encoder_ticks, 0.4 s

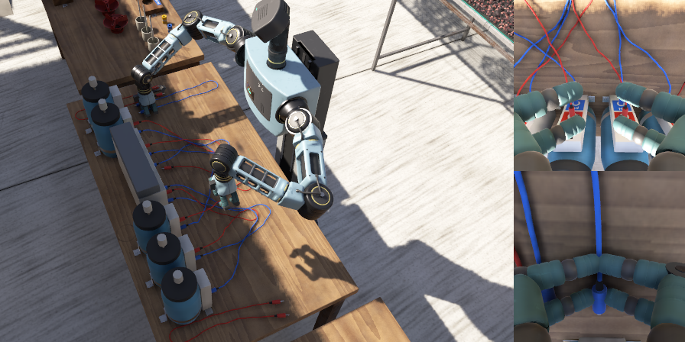R joints 41 71 -65 91 -105 68 107, 426 -422 -7, 0 0 -100, -4 100 0, 0, tips 19 -5 107, 19 5 107, -19 11 107, -19 -12 107. L joints 56 71 -42 125 -90 108 139, 382 289 242, 0 0 -100, 0 100 0, 26, tips 19 21 109, 19 -21 109, -19 -21 109, -19 21 109. Torso joints 724. Base. Camera 755 1122 1626, -30 -52 -80, -89 45 5
2511,2861,1307,3082,848,2821,3265,0,19,-5,107,19,5,107,-19,11,107,-19,-12,107,2680,2860,1568,3470,1021,3275,3630,26,19,21,109,19,-21,109,-19,-21,109,-19,21,109,724,0,0,2048

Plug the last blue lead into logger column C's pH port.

2571,2923,1360,3222,885,2944,3335,0,19,7,96,19,-13,89,-19,-8,90,-19,7,90,2680,2860,1568,3470,1021,3275,3630,26,19,21,109,19,-22,109,-19,-21,109,-19,21,109,724,0,0,2048
